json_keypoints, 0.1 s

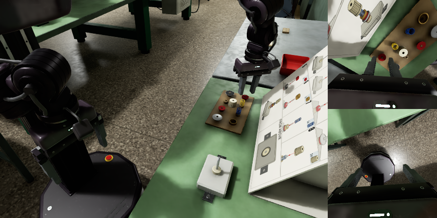R 361 -100 118, 0 0 -100, 0 -100 0, 110. L 525 458 50, -1 0 -100, -68 -73 0, 33. Base. Camera 696 -209 490, -50 59 -63, 79 62 -4
{"right": {"points": [361.4, -99.9, 238.5, 361.2, -35.1, 118.3, 361.2, -165.1, 118.6]}, "left": {"points": [526.1, 458.0, 170.0, 507.3, 438.8, 50.1, 543.3, 477.2, 49.9]}, "base": [0.0, 0.0, 0.000]}

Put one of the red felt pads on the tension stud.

{"right": {"points": [361.4, -99.8, 238.3, 361.3, -35.1, 118.1, 361.3, -165.1, 118.5]}, "left": {"points": [526.2, 458.3, 155.1, 507.6, 439.2, 35.1, 543.6, 477.6, 35.0]}}
